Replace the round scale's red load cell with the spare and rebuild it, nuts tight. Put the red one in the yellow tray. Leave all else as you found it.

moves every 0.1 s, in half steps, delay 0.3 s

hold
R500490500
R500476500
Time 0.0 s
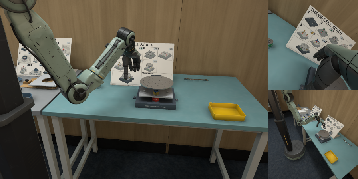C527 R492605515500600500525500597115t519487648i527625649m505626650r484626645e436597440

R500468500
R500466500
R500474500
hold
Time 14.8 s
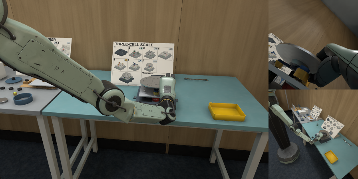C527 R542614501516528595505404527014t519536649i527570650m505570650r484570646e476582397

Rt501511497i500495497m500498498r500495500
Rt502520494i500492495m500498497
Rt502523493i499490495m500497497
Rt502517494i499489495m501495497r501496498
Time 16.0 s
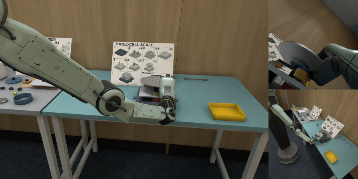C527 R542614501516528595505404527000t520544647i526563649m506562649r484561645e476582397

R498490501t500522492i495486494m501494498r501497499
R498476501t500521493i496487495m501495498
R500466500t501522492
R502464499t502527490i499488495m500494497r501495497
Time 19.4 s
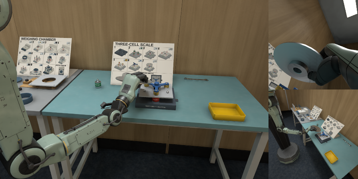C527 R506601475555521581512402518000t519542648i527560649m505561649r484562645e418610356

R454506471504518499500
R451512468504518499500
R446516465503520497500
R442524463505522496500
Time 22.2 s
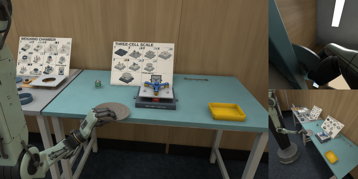C527 R472638453587512547511401506000t520542648i528561649m505561649r484561644e418610351

Rm500501500r500502500
Rt500497500i500502500m500503500r500504500
Rt500494500i501511501m500509500r500509500
Rt500493500i500515501m500514501r500510500
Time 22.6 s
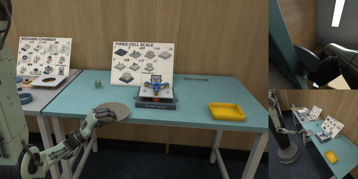C527 R472638452587512547511401506004t520540648i528563649m504563649r484563644e418610351

Rt500496500i499512500m501510501r500509501
Rt500499500i499504500r500506501
Rt500502500
hold
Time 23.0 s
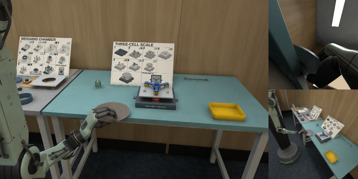C527 R472638452587512547511401506017t519535649i528572650m504571649r484571644e418610351

Rt500502500
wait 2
R499500498
R493500495
R484500490
R469498482
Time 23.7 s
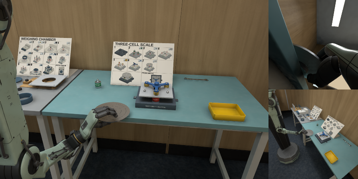C527 R472638452587512547511401506021t520536649i527576650m505576650r484577645e418610351

R455498475
R446498470
R441498469
R441498469
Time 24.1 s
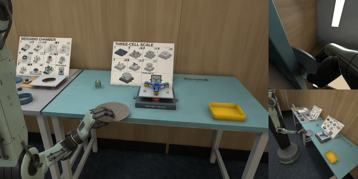C527 R469638450587512547511401506021t520536649i527576650m505576650r484577645e419610349

R443498470
R451500474
R463500479
R480498489
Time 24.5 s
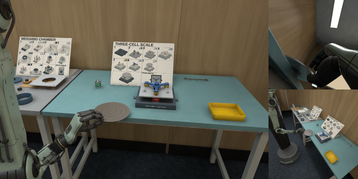C527 R456638443587512547511401506021t520536649i527576650m505576650r484577645e422609344

hold
hold
hold
hold
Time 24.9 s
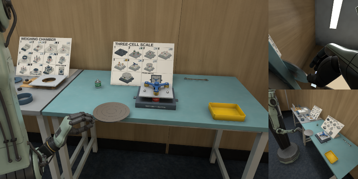C527 R447637439587512547511401506021t520536649i527576650m505576650r484577645e425609343

hold
R498502501
hold
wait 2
Rt500499501i500503501
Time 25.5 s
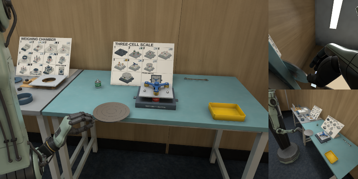C527 R447638439587512547511401506021t520536649i527576650m505576650r484577645e425609344

Rt500489502i499515503m500491493r500495497
Rt500471503i496530503m501478472r501479481
Rt500462500i494541498m502479455r502469457
Rt500463497i493532496m502489453r502478444
Rt500476496i497520496m501496472
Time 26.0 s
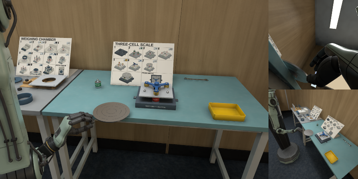C527 R447638439587512547511401506028t519530650i527585652m505571646r484574643e425609344

Ri498508498m501500486r500503479
Rm500499494r500502492
hold
R500494506500496500500t500504501i499497501m500500498
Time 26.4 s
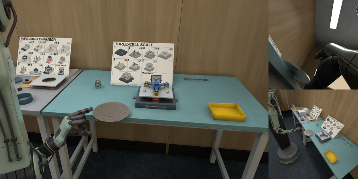C527 R447638439587512547511401506078t519491649i520623649m508553596r486546588e425609344

R498486513503488503500t500508501i499493501
R492472525505478506500t500511501i500490501
R487456537505468509500t500511500i500489500
R484440546505460509500t500511500i500490500
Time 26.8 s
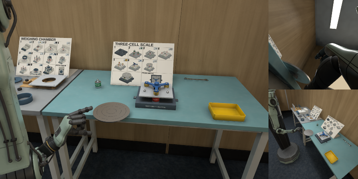C527 R447637440586513549511401506080t519489648i519624649m508553590r486548580e425609343

R479430549505456509500t500511500i500490500
R479426549504456507500t500509499i500489498
R482426547501458504500t500510493i500489492
R489432546497464503500t501511485i501489487
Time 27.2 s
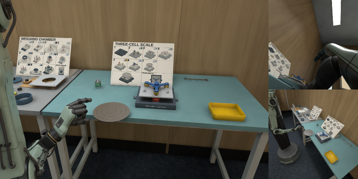C527 R444628448573516566516401506061t520502649i519611650m508553590r486548580e427608335

R499438545496468501500t502510483i503491483
R508446546492472499500i503491488
R518454548489478499500t501506493i502491494
R527460550486482499500t500508497i500496499
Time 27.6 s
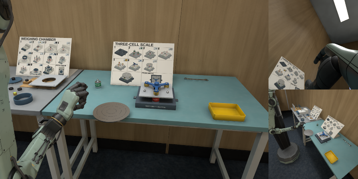C527 R440611461547519586518402512036t520518639i520594639m508553590r486548580e424605326

R537468552482486500500t500504498i500496500
R548476556477490501500
R559484560476492502500
R561490553477494501500t500503500
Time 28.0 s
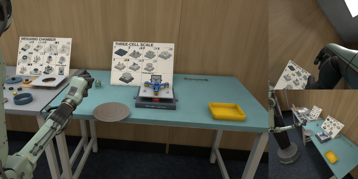C527 R444602473533528590515404525023t522526629i522585630m508553590r486548580e416606326

R555496542480498501500t501502499i501497499m500500499r500500499
R550502534481500503500t501500500i500501500m500499500
R550502531481502503500t501500500i500501500m500499500
R571506539477504504500t500501501m500500501
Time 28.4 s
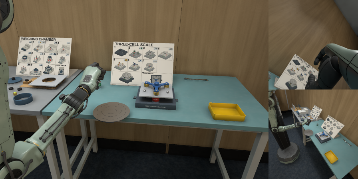C527 R454599483528542586514409540022t522527629i523583630m508553590r486548580e413609339

R595512553468506509500
R611514555464508513500m500501500
R615516548462512514500
R613514540462514514500
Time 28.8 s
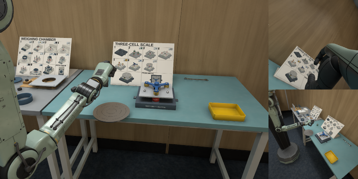C527 R466600491527555579516417553020t523528629i523583630m508552590r486548579e416610352

R610510532463514516500
R608506528465516517500
R606502522465518517500
R602498518465518517500
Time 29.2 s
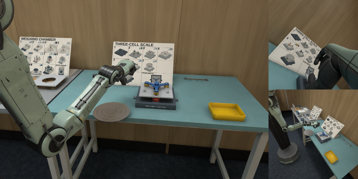C527 R494606502524580555530440574020t523529629i523583630m508553590r486548579e430608375

R597490514467518517500
R592482508469520519500
R581478502470518518500
R560476499479514513500
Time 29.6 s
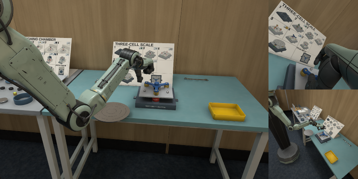C527 R516607505517594530547466581020t523529629i523583630m508553590r486548579e447598395

R537480500485510507500
R517488498
hold
hold
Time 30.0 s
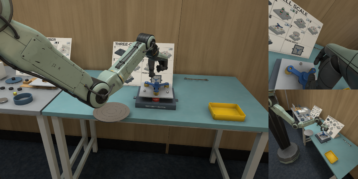C527 R531603505507599512559486580020t522529629i523583630m508553590r486548579e462584410

hold
hold
R500502497 B501500501
R500500494 B502500503
R501500492500502500500 B504500506
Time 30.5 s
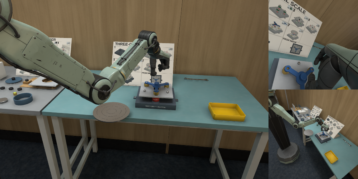C527 R533602505507599508561490579020t522529629i523583630m508553590r486548579e464581412

R499500490 B505500509
R500500487500502500500 B507500512
R500500482500504500500 B508500513
R504502476500504500500 B509500515
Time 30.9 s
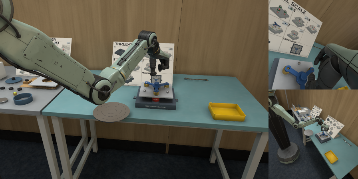C527 R532602505507599508560489579020t522529629i523583630m508553590r486548579e464582412

R509500473500504500500 B510500517
R509500470498506501500 B511500519
R511500464498508501500 B512500520
R513500461500508500500 B512500521
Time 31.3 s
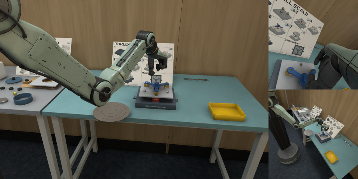C527 R530602507507599509559489580020t522529629i523583630m508553590r486548579e464584413

R517500458500508500500 B513500522
R517502454498508501500 B514500522
R520500453500508500500 B514500523
R520500454500508500500 B514500524
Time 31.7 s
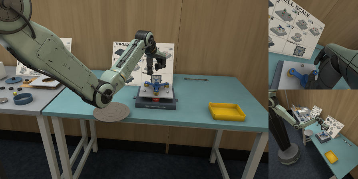C527 R528602508507599509559489580020t522529629i523583630m508553590r486548579e465587414

R519500455498508501500 B514500524
R521500453498508501500 B513500523
R522500453500510500500 B513500522
R524500453500510500500 B513500522
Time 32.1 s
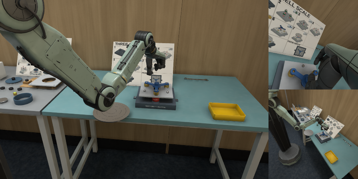C527 R528602508506599509558489581020t522529629i523583630m508553590r486548579e467591414

R523500454498508501500 B512500521
R523500457498508501500 B512500519
R521500461499508498500 B511500517
R522500461499508498500 B510500516
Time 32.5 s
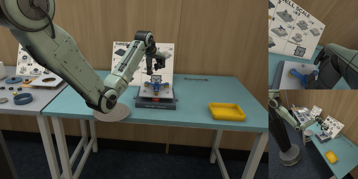C527 R528602508506599509558489581020t522529629i523583630m508553590r486548579e469593415

R519500465498508501500 B508500515
R520500470498506501500 B507500513
R517500473500506500500 B506500510
R516500476500506500500 B505500507
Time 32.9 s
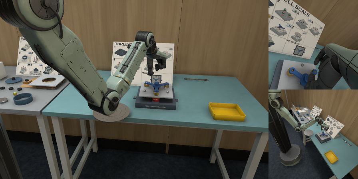C527 R529602507507599509558489580020t522529629i523583630m508553590r486548579e471596415

R516500481 B503500505
R514498486500502500500
R511498489500504500500 B501500501
R508498493
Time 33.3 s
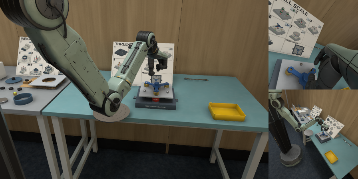C527 R530602506506599509560489580020t522529629i523583630m508553590r486548579e472597415

R507500495
hold
R501500497
hold
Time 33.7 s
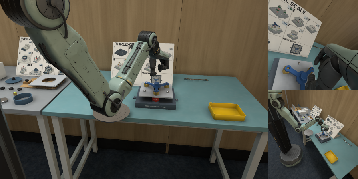C527 R533602504506599508561489579020t522529629i523583630m508553590r486548579e473597415

R502500499
hold
R499500503
R498500501
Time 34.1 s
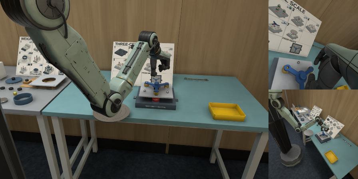C527 R533602504506599508561490579020t522529629i523583630m508553590r486548579e473597415

R504506499498498501500
R511518496497496503500
R514530497495492504500
R508536499493492505500
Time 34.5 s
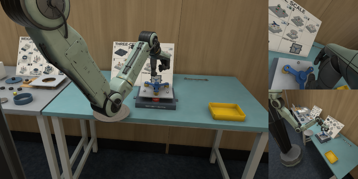C527 R533602504506599508561490579020t522529629i523583630m508553590r486548579e473597415

R504530499494494502500
R500516500498496501500
hold
R500500500500500500500
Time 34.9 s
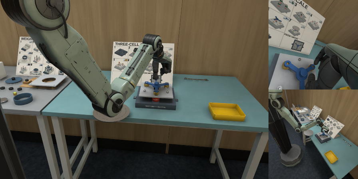C527 R535608503503600505557494582020t522529629i523583630m508553590r486548579e475596415

hold
R496504501
R488514507
R484526508
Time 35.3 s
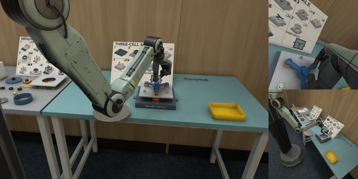C527 R535610503503600504556496583020t522529629i523583630m508553590r486548579e475597414

R490534506
R497534503t500503499i500497500
R500528500t500505499i501495500
R500518500t500504500
